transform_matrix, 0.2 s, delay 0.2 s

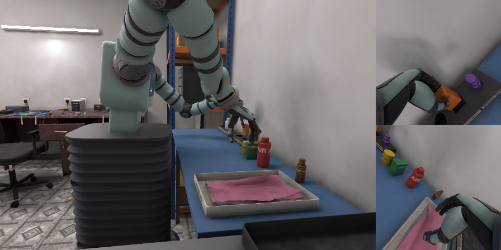R 402 -289 151, 0 0 -100, 100 1 0, 49, tips 12 9 104, 18 70 105, 4 70 105. L 594 165 102, 0 0 -100, -100 -4 0, 16, tips 13 -24 104, 18 -52 106, 3 -52 106. Base. Camera 187 -861 308, 8 98 -19, 100 -8 1
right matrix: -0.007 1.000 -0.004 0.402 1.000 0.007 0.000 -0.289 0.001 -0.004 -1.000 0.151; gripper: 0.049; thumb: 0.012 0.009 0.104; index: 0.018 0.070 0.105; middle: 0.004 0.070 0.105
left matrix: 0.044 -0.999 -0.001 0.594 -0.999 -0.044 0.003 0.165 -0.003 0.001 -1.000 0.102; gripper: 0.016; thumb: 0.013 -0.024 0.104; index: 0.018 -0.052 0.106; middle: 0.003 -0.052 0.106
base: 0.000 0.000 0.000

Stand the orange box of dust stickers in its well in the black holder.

right matrix: -0.007 1.000 -0.003 0.402 1.000 0.007 0.000 -0.289 0.000 -0.003 -1.000 0.151
left matrix: 0.043 -0.999 0.000 0.594 -0.999 -0.043 0.004 0.165 -0.004 0.000 -1.000 0.091; gripper: 0.001; thumb: 0.014 -0.033 0.102; index: 0.017 -0.047 0.104; middle: 0.004 -0.049 0.104
